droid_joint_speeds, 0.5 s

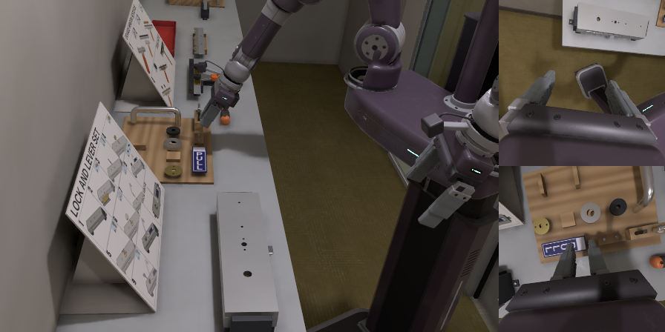R joints 54 11 87 55 78 13 77, 352 -506 123, 41 -20 -89, -44 -90 0, 26. L joints 29 1 6 129 30 45 100, 345 254 381, 22 -28 -93, -52 -84 13, 94. Torso joints 872. Base. Camera 971 681 879, -46 -69 -56, -86 50 8

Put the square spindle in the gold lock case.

[0.57, 0.61, -0.32, -0.44, -0.07, 0.40, -0.40, 0.73, 0.00, 0.01, -0.01, 0.01, 0.00, 0.00, 0.00, 0.00, 0.001, 0.000, 0.000, 0.000]
